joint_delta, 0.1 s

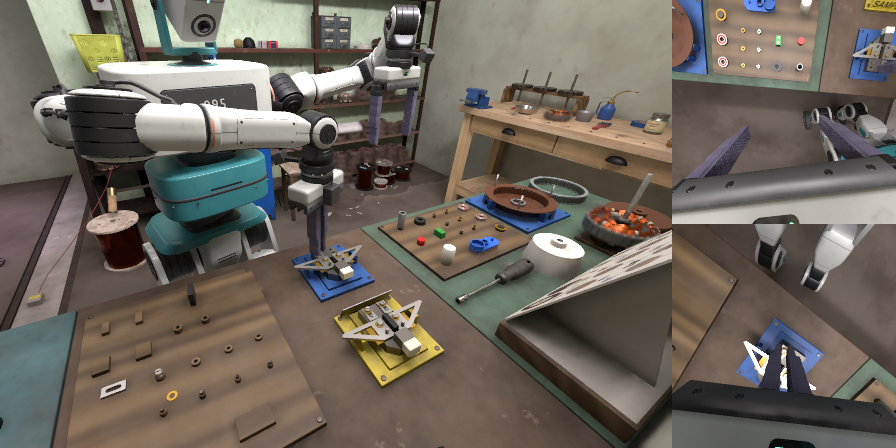R joints 99 -1 -99 87 -81 81 71, 394 77 40, 0 0 -100, -26 97 0, 10. L joints 146 83 -113 116 -69 115 -143, 315 401 219, 0 0 -100, 0 -100 0, 128. Torso joints 334. Base. Camera 832 -282 444, -62 59 -52, 68 74 2

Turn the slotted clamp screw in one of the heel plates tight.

R512496486498514487777490 L500501500500499500499500 B500500500
